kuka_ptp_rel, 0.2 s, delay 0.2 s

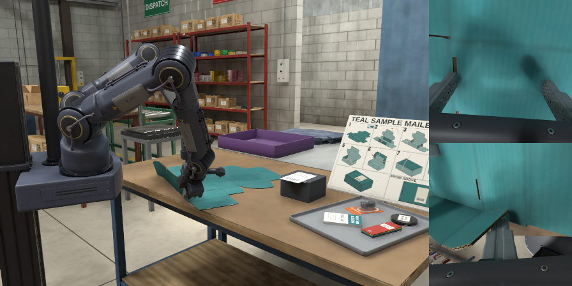R joints 37 53 16 113 20 29 -44, 379 -146 25, -1 71 -71, 1 -71 -71, 0. L joints -17 60 -10 95 -22 32 32, 482 93 15, 0 0 -100, 2 -100 0, 109. Torso joints 564. Base. Camera 22 -1326 443, 36 91 -19, 93 -37 -2

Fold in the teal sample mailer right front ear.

R: PTP_REL {A1 -3.65, A2 1.02, A3 -0.16, A4 -2.49, A5 0.22, A6 0.78, A7 2.78}
L: GRIP(109.4)
